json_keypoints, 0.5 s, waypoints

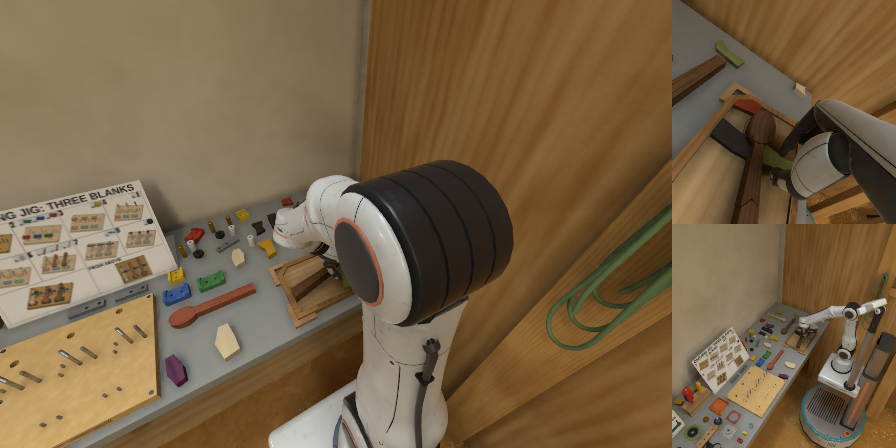R 444 -150 30, 0 -2 -100, -9 -100 2, 9, tips 21 45 176, 22 88 177, 9 64 89, -14 61 79, -31 59 73. Base. Camera 15 116 672, 66 -36 -66, -48 -88 0
{"arm": {"points": [444.1, -147.4, 150.2, 445.6, -135.2, 30.0, 442.9, -164.4, 30.5], "thumb": [21.0, 45.4, 175.9], "index": [22.4, 87.7, 177.3], "middle": [9.3, 64.3, 89.1], "ring": [-14.1, 60.7, 79.5], "little": [-30.9, 59.1, 72.6]}, "base": [0.0, 0.0, 0.000]}

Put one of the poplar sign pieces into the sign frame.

{"arm": {"points": [443.1, -147.8, 141.2, 444.3, -140.2, 21.1, 442.5, -160.1, 21.4], "thumb": [21.0, 47.4, 175.9], "index": [22.4, 85.7, 177.3], "middle": [9.3, 63.7, 89.4], "ring": [-14.7, 60.6, 79.3], "little": [-30.2, 58.8, 73.3]}, "base": [0.0, -0.1, 0.000]}
